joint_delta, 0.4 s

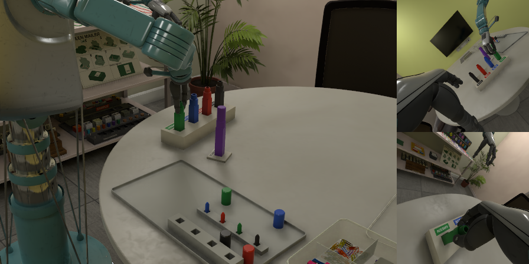R joints 62 70 -90 120 52 -34 19, 394 -239 122, -1 0 -100, 73 68 -1, 19, tips 15 30 124, 22 64 125, 4 65 125. L joints 68 23 -52 56 101 -69 -64, 592 103 234, 4 -26 -97, -17 95 -26, 96, tips 15 12 123, 21 -106 124, 4 -106 125. Torso joints 352. Base. Camera -444 -1375 747, 56 69 -45, 78 -62 2

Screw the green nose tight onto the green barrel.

R368470615572220308908485t502516495i499490497m501493498 L500500500499500500499500 B500500500
